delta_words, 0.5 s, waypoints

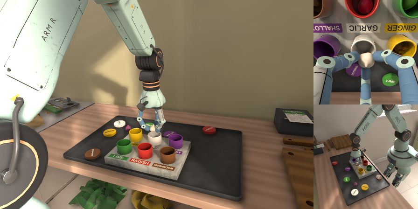R -28 336 662, 0 100 1, -61 -1 79, 26, tips 0 -21 147, 20 12 146, -17 10 147. Base. Camera 1267, -2 35 94, 100 5 0

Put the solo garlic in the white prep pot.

R right 1 down 11 near 10 tipaway 0 close 15t500508497i491495496m510493495 B500500500
